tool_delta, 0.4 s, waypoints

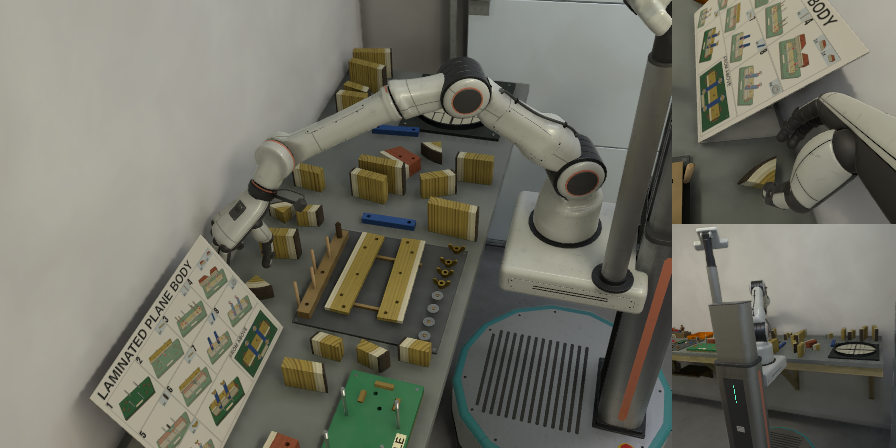R -317 1212 1177, 0 100 0, -86 0 -51, 69, tips 21 21 177, 34 111 178, 9 112 178, -14 57 94, -30 55 85. Base. Camera 2164, -6 68 73, 100 9 0

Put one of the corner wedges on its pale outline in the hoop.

R494496549500500498499t500500500i500500500m500500500r500500500l500500500 B500500500
